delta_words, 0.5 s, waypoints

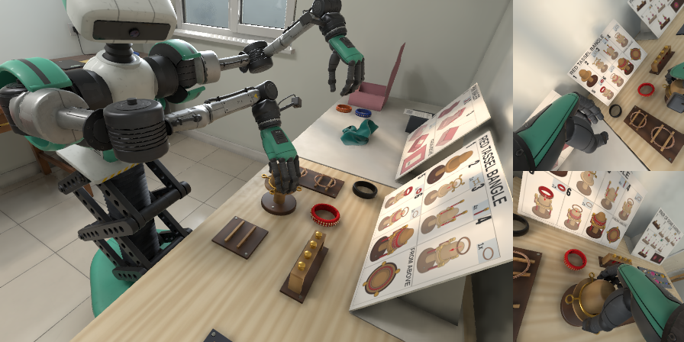R 91 415 608, 0 100 1, 51 1 -86, 78, tips 15 0 125, 21 93 126, 4 93 125, -12 94 122, -28 95 107. L 248 222 788, 0 100 0, -63 0 78, 23, tips 15 -28 124, 21 -66 125, 4 -66 125, -12 -67 122, -27 -69 109. Base. Camera 503, 3 55 84, 100 -6 0

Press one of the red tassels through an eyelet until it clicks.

R up 58 near 1 close 1t500501500i500500500m500500500r500500500l500500500 L right 0t500500499i500500500m500500500r500499500l500499500
